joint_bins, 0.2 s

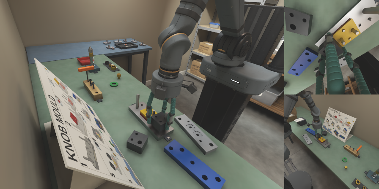R joints -19 24 31 127 -6 26 -13, 506 27 870, 0 1 -100, 1 -100 -1, 68. Torso joints 762. Base. Camera 833 315 1266, -52 -66 -55, -81 58 7

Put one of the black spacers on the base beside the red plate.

128 128 131 128 129 125 129 114 128 128 128 128
